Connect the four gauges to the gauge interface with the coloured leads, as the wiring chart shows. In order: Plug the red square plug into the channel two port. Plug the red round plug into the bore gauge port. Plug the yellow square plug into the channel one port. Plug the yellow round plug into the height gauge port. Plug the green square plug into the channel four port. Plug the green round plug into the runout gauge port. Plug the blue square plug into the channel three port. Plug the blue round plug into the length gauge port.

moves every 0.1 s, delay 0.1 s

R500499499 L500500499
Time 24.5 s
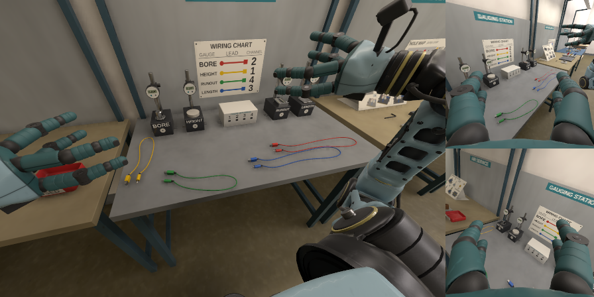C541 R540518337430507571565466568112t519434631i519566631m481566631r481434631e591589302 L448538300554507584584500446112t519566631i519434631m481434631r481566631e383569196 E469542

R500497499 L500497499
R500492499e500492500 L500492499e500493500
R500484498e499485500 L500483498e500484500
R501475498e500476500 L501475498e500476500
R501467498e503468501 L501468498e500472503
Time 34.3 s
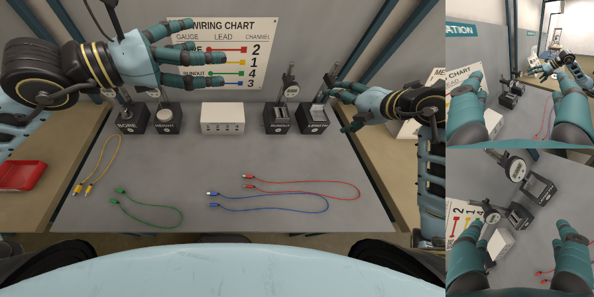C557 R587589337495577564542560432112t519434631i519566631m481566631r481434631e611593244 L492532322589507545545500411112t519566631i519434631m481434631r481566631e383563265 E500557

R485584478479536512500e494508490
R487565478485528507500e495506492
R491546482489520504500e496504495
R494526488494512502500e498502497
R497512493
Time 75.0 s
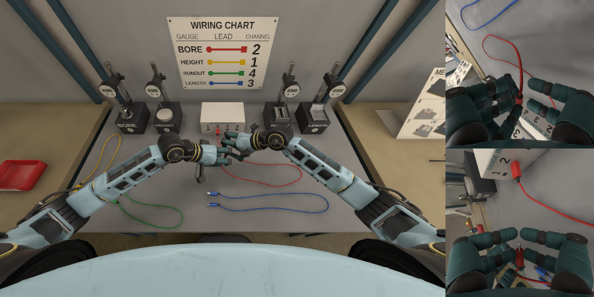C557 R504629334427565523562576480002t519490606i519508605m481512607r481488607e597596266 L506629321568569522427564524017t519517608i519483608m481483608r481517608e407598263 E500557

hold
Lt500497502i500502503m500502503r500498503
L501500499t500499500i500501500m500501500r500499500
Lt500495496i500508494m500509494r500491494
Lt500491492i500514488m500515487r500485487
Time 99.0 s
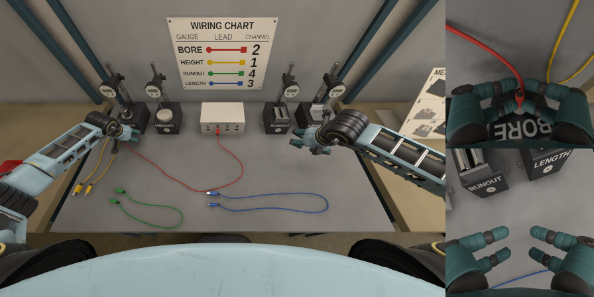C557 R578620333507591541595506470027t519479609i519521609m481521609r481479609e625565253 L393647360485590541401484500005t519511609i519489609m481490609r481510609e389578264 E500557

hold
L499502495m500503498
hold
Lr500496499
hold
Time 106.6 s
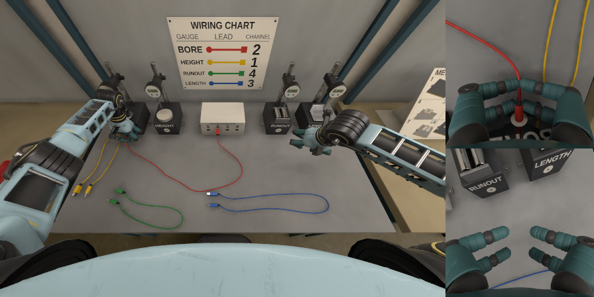C557 R578620333507591541595506470027t519479609i519521609m481521609r481479609e625565252 L393647356484598491401484499000t519505607i519495608m481489609r481510608e407576285 E500557

Lm500519482r500482483
Lt500493493i500512488m500514487r500486488
Lt500503499i500499497m500504496r500497497
Lt500511502i500489501m500496500r500506501
L501498497t500512502i500487502m500495500r500507501
Lt500509502i500488502m500495500r500507501
Lt500503501i500494501
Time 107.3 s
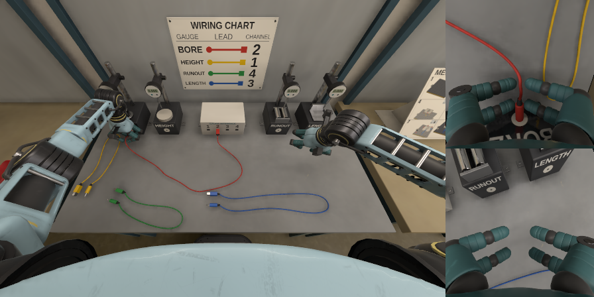C557 R578620333507591541595506470027t519479609i519521609m481521609r481479609e625565253 L393646356484598491401484499016t519517609i519485609m481484609r481516609e406576286 E500557

Li500498500m500499500r500501500
L500498499
L501492498
L502485497502500500500
L503477493509501500500
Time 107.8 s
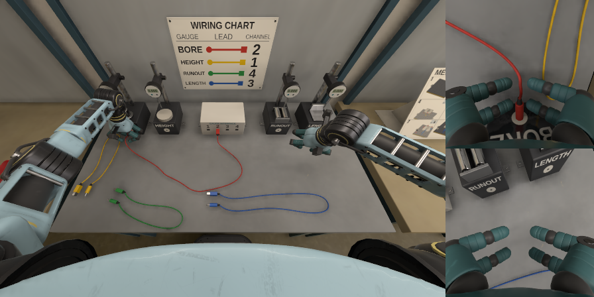C557 R578620333507591541595506470027t519479609i519521609m481521609r481479609e625565253 L393644356484598492401484499018t519517609i519482609m481483609r481517609e405575285 E500557

L504472488515501500500
L503474485517501500500
L503480486515501500500
L503488491
L502494495505501499500
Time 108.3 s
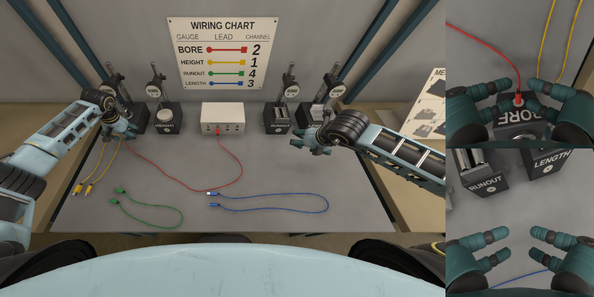C557 R578620333507591541595506470027t519479609i519521609m481521609r481479609e625565253 L395636353483598511401483497018t519517609i519482609m481483609r481517609e392575271 E500557

hold
hold
L501499499500500500500
hold
hold
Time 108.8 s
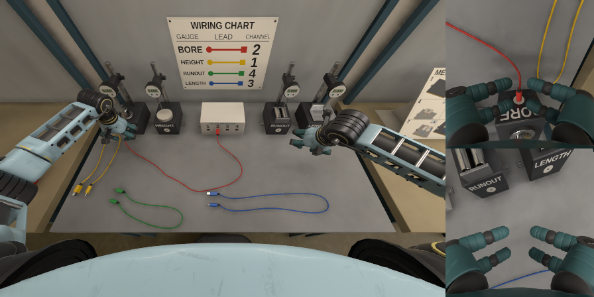C557 R578620333507591541595506470027t519479609i519521609m481521609r481479609e625565253 L395635352483598513401484498018t519517609i519482609m481483609r481517609e390574270 E500557

L497500494502500501500t500506500i500494500m500494500r500506500
L493500488505501501500
L484499477510501502500i500495500
L477498465514502503500
L469498452516502505500
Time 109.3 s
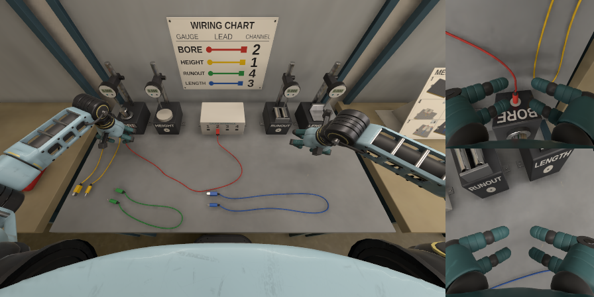C557 R578620333507591541595506470027t519479609i519521609m481521609r481479609e625565253 L391635347481596521402481497030t519523609i519477609m481477609r481523609e384571260 E500557

L464497442515503506500
L462497435510503506500
L462497432504503505500
L462499431497502502500
L461501430490501498500e501440476
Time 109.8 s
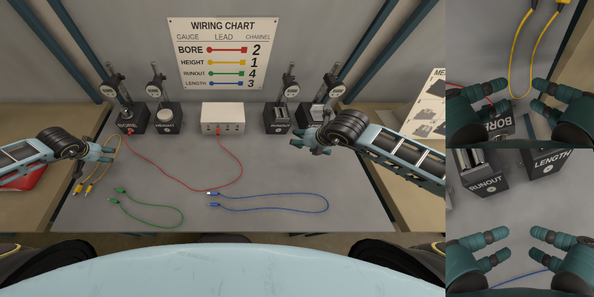C557 R578620333507591541595506470027t519479609i519521609m481521609r481479609e625565254 L376635323475591534403474497030t519523609i519477609m481477609r481523609e375546240 E500557

L461504430482501491500e504454482
L462506433476501484500e504471488
L467510443476501481500e501491495
L474514455479501481500
L484517471485501486500
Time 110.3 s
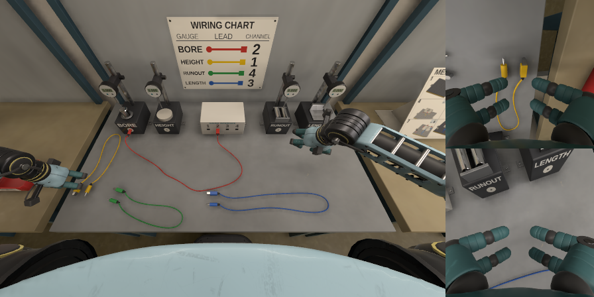C557 R578620333507591541595506470027t519479609i519521609m481521609r481479609e625565254 L362639298492599508400492504030t519523609i519477609m481477609r481523609e375534235 E500557

L492517483491500491500
L497512492
hold
L500502498
hold
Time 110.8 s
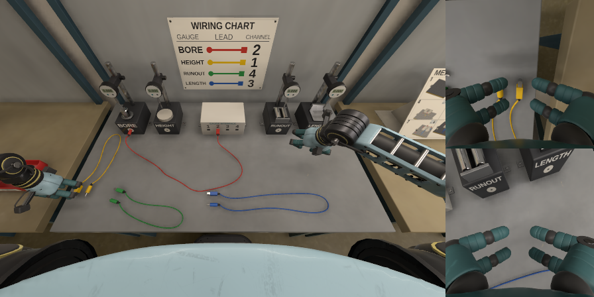C557 R578620333507591541595506470027t519479609i519521609m481521609r481479609e625565253 L361643293500600500400500504030t519523609i519477609m481477609r481523609e375539236 E500557

hold
hold
L500506498500502500500t500499499i500501499m500501499r500498499
L500513497500503500500t500496498i500505498m500505498r500495498
L500520497500503500500t500499499i500502499m500501499r500498499
L500524497500503501500t500497499i500504498m500504498r500496498
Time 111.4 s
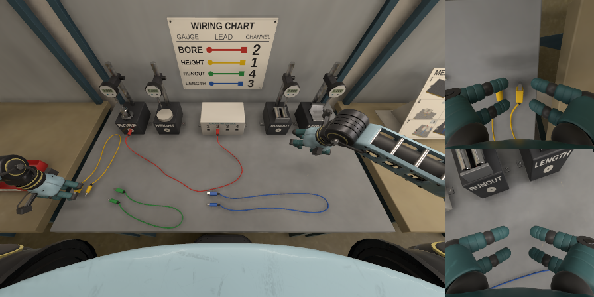C557 R578620333507591541595506470027t519479609i519521609m481521609r481479609e625565254 L360647293500600500400500507025t519521608i519479608m481479608r481520608e375541237 E500557

L500523498t500496501i500504501m500504501r500496501
L500518498
L500511498t500496501i500503502m500503502r500497502
L501505499500500500500t500499500i500502500m500501500r500498500
L501502499t500496498i500506497m500505497r500494497
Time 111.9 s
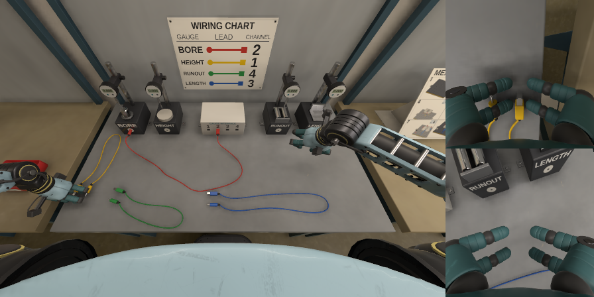C557 R578620333507591541595506470027t519479609i519521609m481521609r481479609e625565253 L360654292500600500400500508016t519516609i519483609m481483609r481516609e374546239 E500557

Lt500494497i500509495m500509495r500491495
Lt500494497i500509495m500509495r500491495
Lt500495498i500507497m500508497r500493496
Lm500507497r500493497
hold
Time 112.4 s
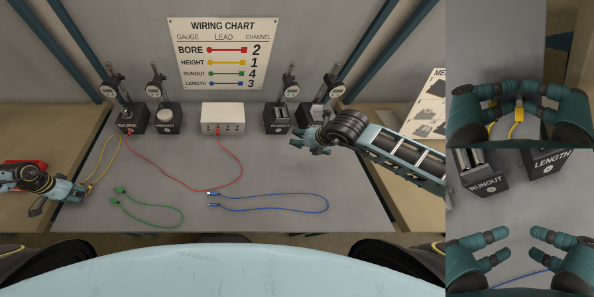C557 R578620333507591541595506470027t519479609i519521609m481521609r481479609e625565254 L360654292500600500400500508000t519509605i519494604m481488607r481512607e374546239 E500557

Lr500493496
Lm500507496
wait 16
Rt500499500i500501500m500501500r500499500 L500499499
Rr500498500 L500496499
L500492499
Rm500501500r500499500 L501486499
L502481500501501500500
L510473502503506501500
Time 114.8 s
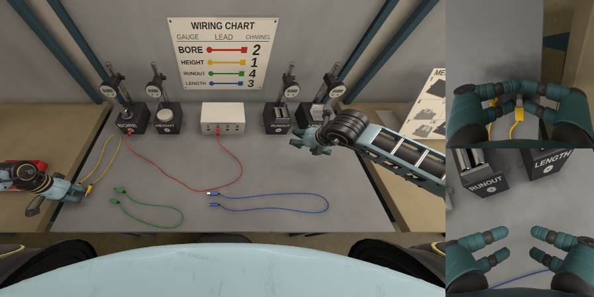C557 R578620333508591541595506470028t519478609i519522609m481522609r481477609e625565253 L361651292500600500400500509000t519509605i519494604m481488607r481512607e375543238 E500557

R500500499 L520468505505513504500
R497500498500503502500 L537471510509523507500
R493500498500508505500 L551478514511532511500
R486500497501518511500 L563484518513539513500
R477500496502527516500 L569487520513542514500
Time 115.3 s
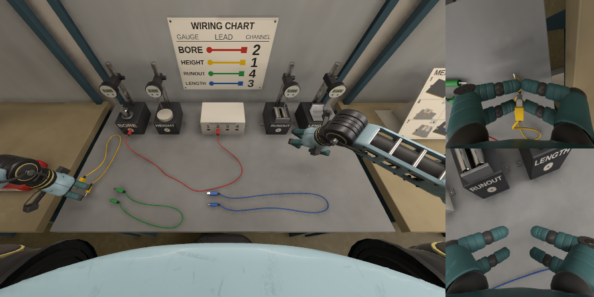C557 R576620333506591541592510463028t519478609i519522609m481522609r481477609e624567254 L374641297490599512409486539000t519509605i519494604m481488607r481512607e376533235 E500557

R468501494502536522500 L572487522511543514500
R461502492501543526500 L573488522509543513500
R456503490500547528500 L573490523507544512500
R453503489499549529500 L574491523505544511500
R452503489498550529500 L575493524503543510500
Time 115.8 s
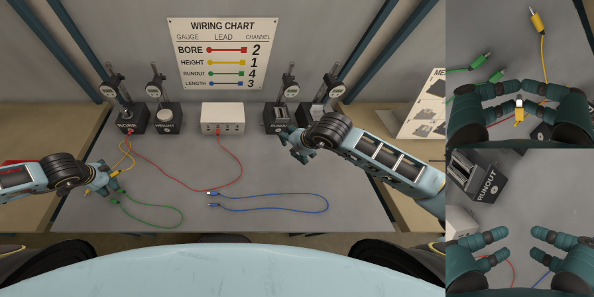C557 R561621330498591540550536421028t519478609i519522609m481522609r481477609e619578258 L403637307486594531451466580000t519509605i519494604m481488607r481512607e375541238 E500557

R451503489497551529500 L575493524502543508500
R449503489495550530500 L576494524501543506500
R448504488492549531500 L577495524501544504500
R447504488489548534500 L579496524502545501500
R447504488485546536500e456540495 L580496524503545497500e523550532
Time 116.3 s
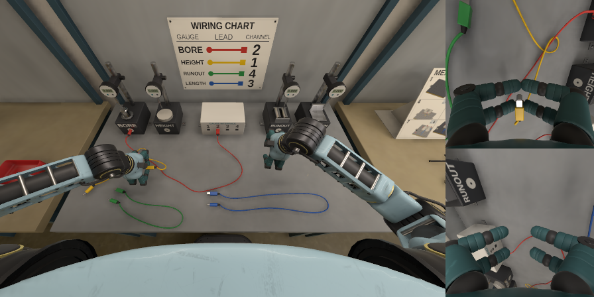C557 R540622326487592538472533410028t519478609i519522609m481522609r481477609e605594260 L434634317499593537508463593000t519509605i519494604m481488607r481512607e378566247 E500557

R447503489480543538500 L582496523504546494500e525542533
R448501489476540539500 L583495522506546490500e527534534
R448500490472538539500 L583494522508546487500
R450498491469535539500 L583493521511545484500
R454497492468530536500 L581493520514543481500
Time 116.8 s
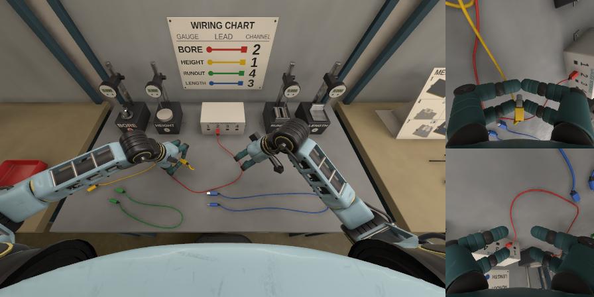C557 R518623321456587523423477440028t519478609i519522609m481522609r481477609e587607256 L467633327534588534556453568000t519509605i519494604m481488607r481512607e389581260 E500557

R460495493469525533500 L577492519516540479500
R469495494475518525500 L568492516516534480500
R479496496482513518500 L557493513515527481500
R488498497490507510500 L541494509512519485500
L528496506509512489500
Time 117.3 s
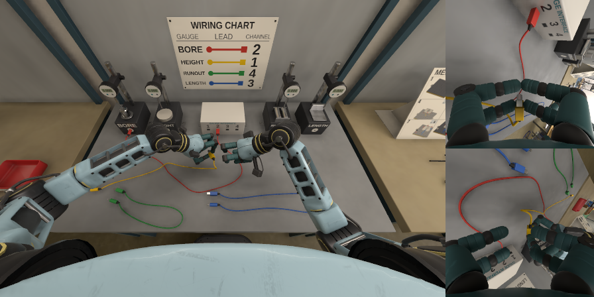C557 R505621319433574510427437475028t519478609i519522609m481522609r481477609e575612252 L495630333567570525564428527000t519509605i519494604m481488607r481512607e400588269 E500557

L515497503505506493500
hold
hold
L500500500501500499500
hold
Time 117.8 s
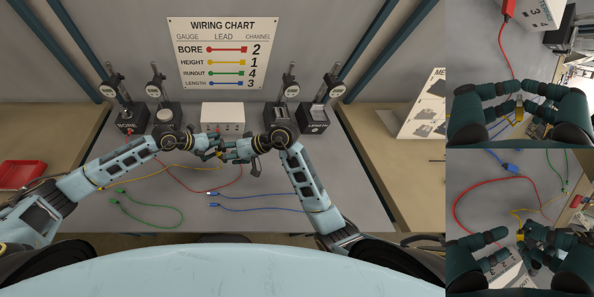C557 R505621319432573510427435476028t519478609i519522609m481522609r481477609e575612252 L499629334573564524561423520000t519509605i519494604m481488607r481512607e401589269 E500557

hold
hold
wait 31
R495505500501501500500t500501500i500499500m500499500r500501500
R490510500502501499500
R483517501503501499500
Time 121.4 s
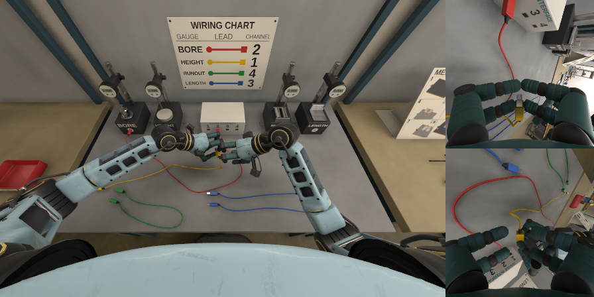C557 R504622319432573510427436476028t519478609i519522609m481522609r481478609e574612251 L498629334573564525561423520000t519509605i519494604m481488607r481512607e401589269 E500557

R480521502503501499500t500505500i500495500m500495500r500505500
R481520502t500505500r500505500
R484516501502501500500t500505500i500495500m500495500r500505500
R490510500t500505500i500495500m500495500r500505500
Rt500505500i500495500m500495500r500505500
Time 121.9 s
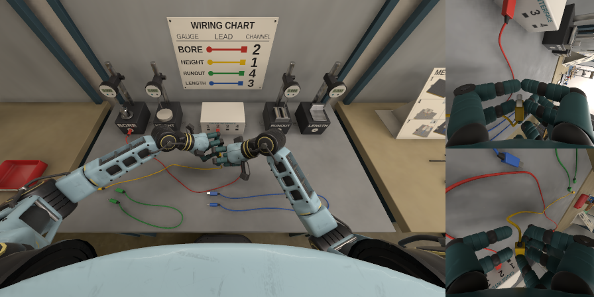C557 R497629320433573513426437475017t519484609i519517609m481517609r481483609e571613250 L498629334573564525561423520000t519509605i519494604m481488607r481512607e401589269 E500557

Rt500505500i500495500m500495500r500505500
R500500499t500505500i500495500m500501500r500500499
Rt500505500i500495500m500501500r500499500
Rt500505500i500495500
Rt500505500i500495500
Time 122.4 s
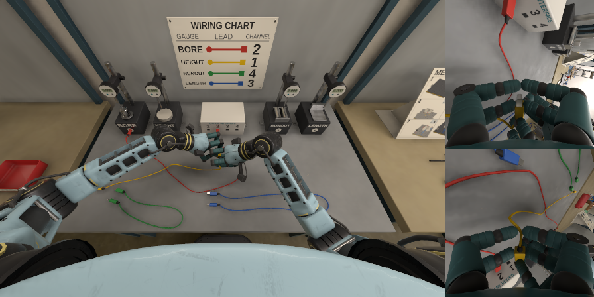C557 R496630320433573514426437475003t519491609i519510609m481515610r481485609e571613250 L498629334573564525561423520000t519509605i519494604m481488607r481512607e401589269 E500557

Rt500506500i500495500
Rt500506499i500494499
Rt500505496i500493495m500493496r500507496
Rt500510490i500484486m500484489r500516489
Rt500514485i500479478m500479482r500522482
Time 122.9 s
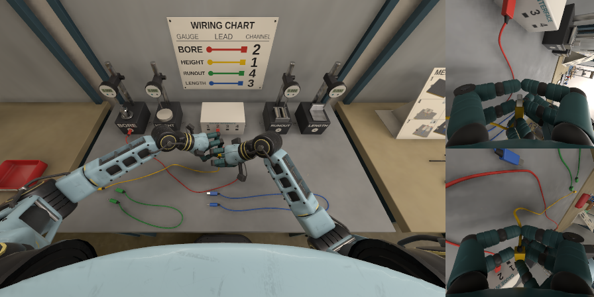C557 R496630320433573514426437475000t519495611i519508611m481514609r481486609e571613250 L498629334573564525561423520000t519509605i519494604m481488607r481512607e401589269 E500557

Rt500514486i500479478m500479481r500521481
Ri500480480m500480482
Rt500513488r500520482
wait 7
Lt500501501i500499501m500505497r500495497
Lt500504502i500494503m500501499r500499499
Lt500507503i500490505m500496501r500504501
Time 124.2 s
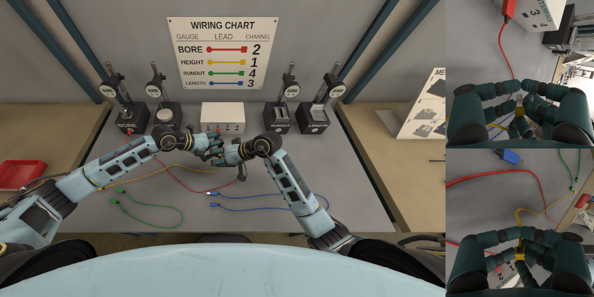C557 R496630320433573514426437475000t519496608i519506609m481512608r481487609e571613250 L498629334573564525561423520001t519510606i519493605m481488607r481512607e401589269 E500557

Lt500507503i500490505m500495502r500505502
Li500493503m500495502r500505502
Lt500503501i500496501r500504501
L497496498t500505500i500495500m500495500r500505500
L491492498r500504500
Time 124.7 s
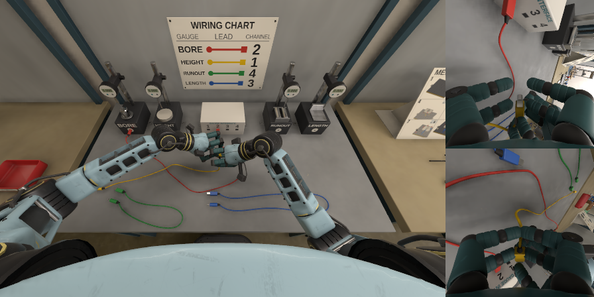C557 R496630320433573514426437475000t519496608i519506609m481512608r481487609e571613250 L498629334573564525561423520019t519518609i519482609m481482609r481518609e401589269 E500557

R499501502500501497500 L479484498500500501500t500503500
R496503505501503493500 L466477498500500503500i500498500m500499500
R491508513502506485500 L452476498501499509500
R485513521504510477500e481492533 L440481497502497516500
R478518530506515468500e478483553 L432487497502496523500
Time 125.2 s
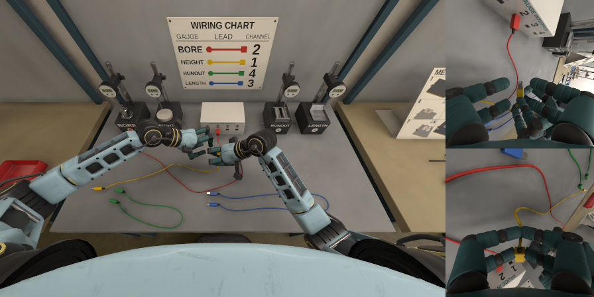C557 R494633324444581518418448478000t519496608i519506609m481512608r481487609e567612255 L484622333567569526566428520026t519521609i519479609m481479609r481521609e392581265 E500557

R474522538509519460500e471470571 L427493497503495527500
R476525543511520460500e466459576 L425496498504494530500
R481527546512518465500e461454567 L424498498504494532500
R490525541510513476500e467458550 L423497498504493533500
R497520533507508486500e477468533 L424497497504493533500
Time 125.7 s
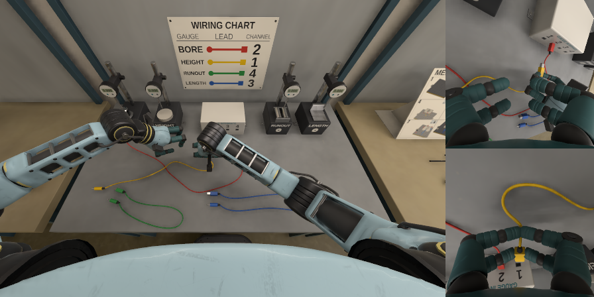C557 R485644340493593535400494497000t519496608i519506609m481512608r481487609e555598281 L454621333534588534587457523026t519521609i519479609m481479609r481521609e383568258 E500557

R502513521e488480519 L429496497505493532500
L435497497504494529500
L448497497504495524500
L461498498502496518500
L476499498
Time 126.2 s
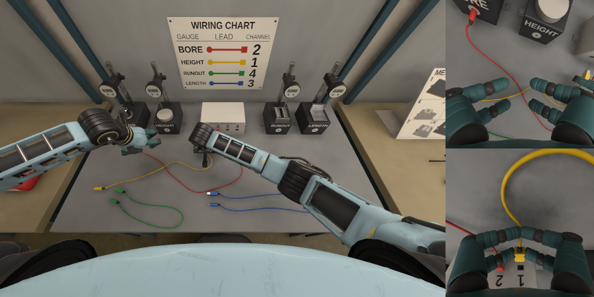C557 R485647346500592539400500500000t519496608i519506609m481512608r481487609e552593286 L428620332498591540595489529026t519521609i519479609m481479609r481521609e379561253 E500557

L488499499501499506500
hold
hold
hold
hold
hold
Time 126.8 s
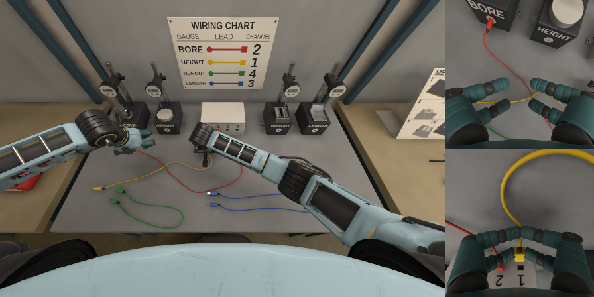C557 R485648346500592539400500500000t519496608i519506609m481512608r481487609e552593285 L425620332493591541595494530026t519521609i519479609m481479609r481521609e378560252 E500557

hold
L502499499
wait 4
R501499507499500500500e496492507
R501498515498499500500e493484513
R501496524497499500500e489477517
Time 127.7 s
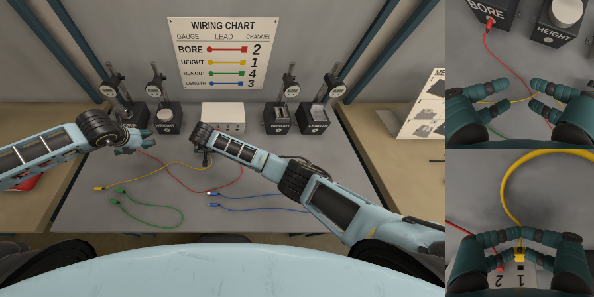C557 R485647348500593538400500500000t519496608i519506609m481512608r481487609e551592287 L425620332493591541595494530026t519521609i519479609m481479609r481521609e378561253 E500557

R501496529497499500500e485474517
R501496526e484478514
R501496520
R501497511
R502498505500500500500
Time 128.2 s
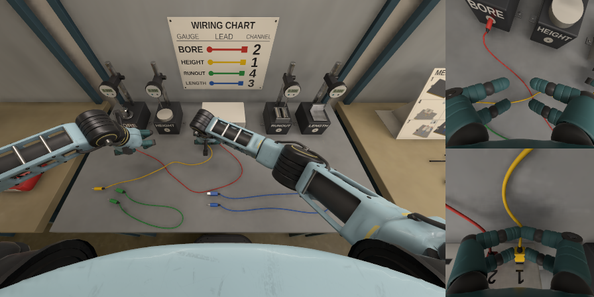C557 R485646357500594535400500499000t519496608i519506609m481512608r481487609e546584292 L425620332493591541595494530026t519521609i519479609m481479609r481521609e379560252 E500557

hold
hold
hold
hold
hold
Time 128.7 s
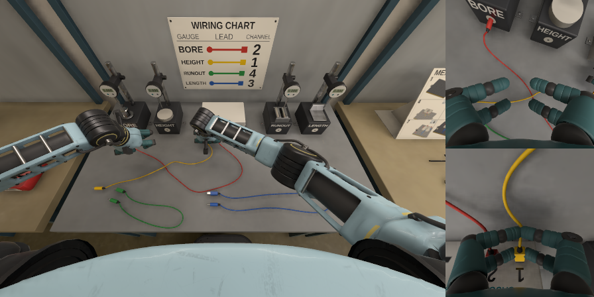C557 R485646358500594535400500499000t519496608i519506609m481512608r481487609e546583292 L425620332493591541595494530026t519521609i519479609m481479609r481521609e379561253 E500557

hold
R501499503
R501499507
R501499510e490489504
R502500512e491488505
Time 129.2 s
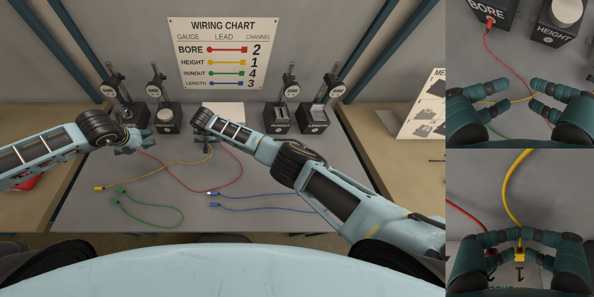C557 R485646359500594535400500499000t519496608i519506609m481512608r481487608e544582293 L425620332493591541595494530026t519521609i519479609m481479609r481521609e378561253 E500557

R502500511e492490504
hold
R502499503
R502500500
R502500498
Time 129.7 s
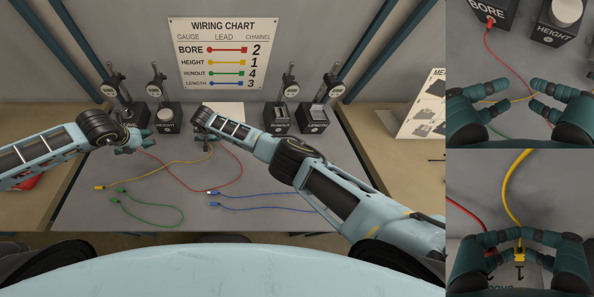C557 R485646361500593536400500499000t519496608i519506609m481512608r481487608e544581294 L425620333493591541595494530026t519521609i519479609m481479609r481521609e379561254 E500557

R502500497
hold
hold
hold
hold
hold
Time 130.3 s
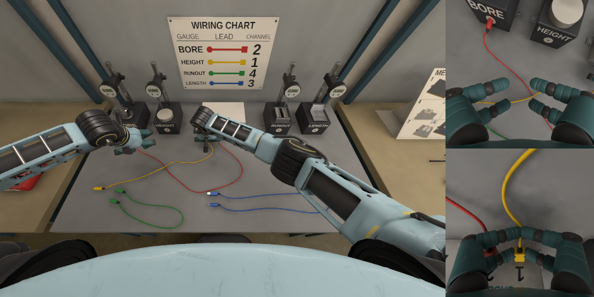C557 R485646359500594535400500499000t519496608i519506609m481512608r481487608e545581293 L425620332493591541595494530026t519521609i519479609m481479609r481521609e379560252 E500557

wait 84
Rt500512489i500481481m500481483r500519483
Rt500504495i500489489m500487490r500513490
Rt500493499i500503497m500498497r500502497
Rt500488501i500512500m500505501r500495501
Rt500486502i500513501m500506501r500494501
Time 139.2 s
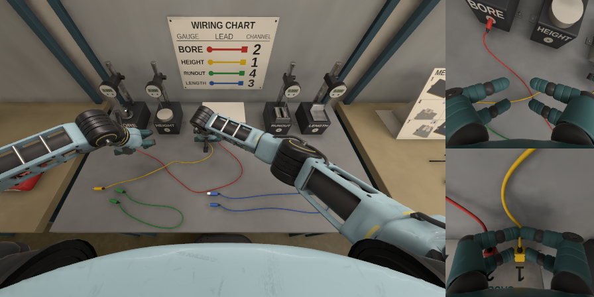C557 R485646359500594535400500499002t519491607i519509607m481514608r481486608e545581293 L425620332493591541595494530026t519521609i519479609m481479609r481521609e379560252 E500557

Ri500513502m500505501r500494501
Rt500496501i500505501r500495501
Ri500501500m500501500r500495501
R502497498
R502491495
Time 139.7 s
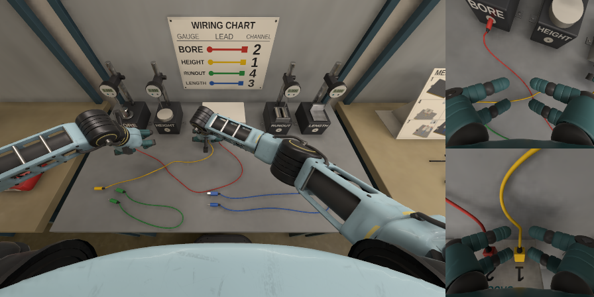C557 R485646359500594535400501499022t519482609i519519609m481519609r481481608e545581293 L425620332493591541595494530026t519521609i519479609m481479609r481521609e379560253 E500557

R501481489501499503500t500496500i500503500m500504500r500492502
R500469479502498508500r500496501
R500460466502498513500m500503500r500498500
R500459451501497515500i500502500r500501500
R500462439500497515500
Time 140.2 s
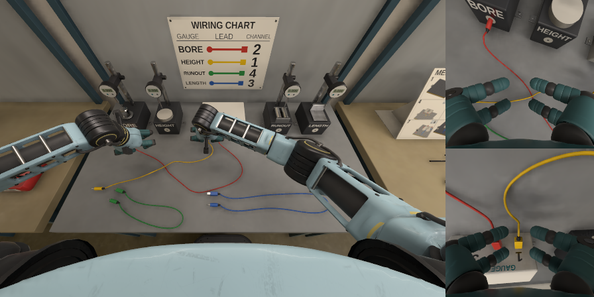C557 R485635350489592537401489496028t519478609i519522609m481522609r481476610e559584293 L425620332493591541595494530026t519521609i519479609m481479609r481521609e378560252 E500557

R500467433499497514500
R500472435498498513500
R500478447498498510500
R500485462498499507500
R500491478
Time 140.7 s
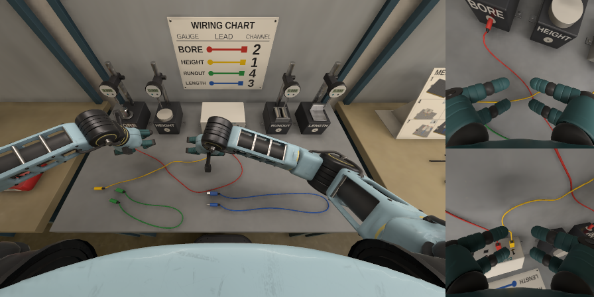C557 R484624328473589536404473493029t519478609i519523609m481522609r481477610e571590288 L425620332493591541595494530026t519521609i519479609m481479609r481521609e378560253 E500557

R500496489
hold
hold
hold
hold
B500505500
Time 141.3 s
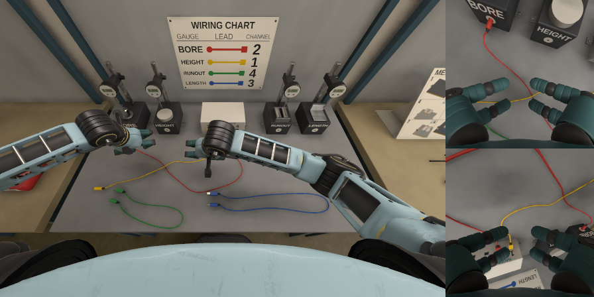C557 R484623325472589535404472494029t519478609i519523609m481522609r481477610e572591288 L425620332493591541595494530026t519521609i519479609m481479609r481521609e378560253 E500557

R501499499 B499515500
B499528500
B499539500
B498547499
B498551499
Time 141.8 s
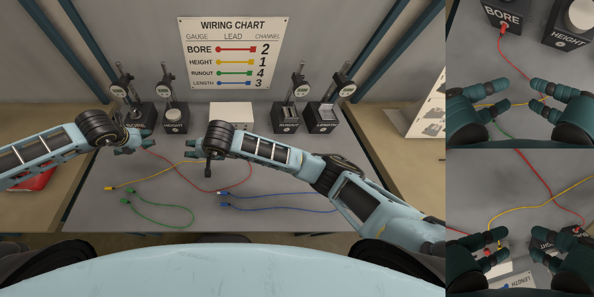C557 R483623325472589535404472494029t519478609i519523609m481522609r481477610e571591288 L425620332493591541595494530026t519521609i519479609m481479609r481521609e378560252 E500557

B498552500
B498548500
B499539499
B499528499
B499516500
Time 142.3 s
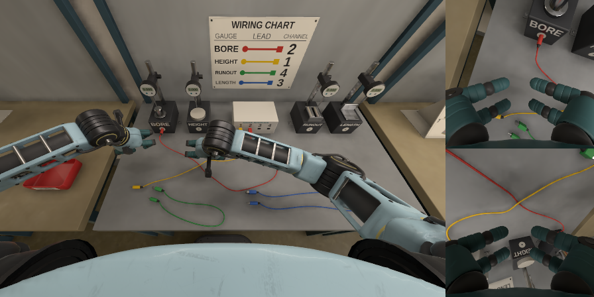C557 R485623325472590535404472494029t519478609i519523609m481522609r481477610e574591288 L426620332493591541595494530026t519521609i519479609m481479609r481521609e380561253 E500557

hold
hold
hold
hold
hold
